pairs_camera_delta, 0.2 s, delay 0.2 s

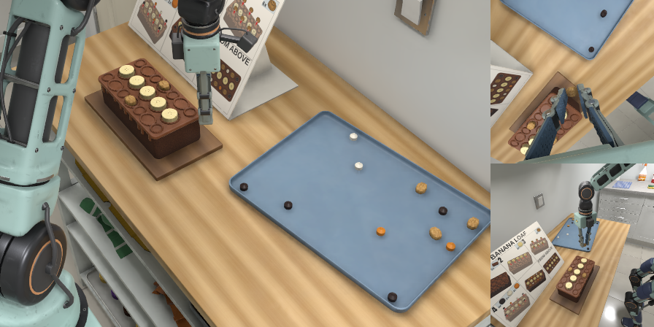R -74 -103 1371, 0 69 72, 5 72 -69, 24. Base. Camera 1066, 0 -69 -72

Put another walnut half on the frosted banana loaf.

position x=-83 y=-45 z=+42 rotation rx=+0.0 ry=-10.9 rz=-11.4 grip=-3 | base forward=+0 left=+0 turn_left=+0.0
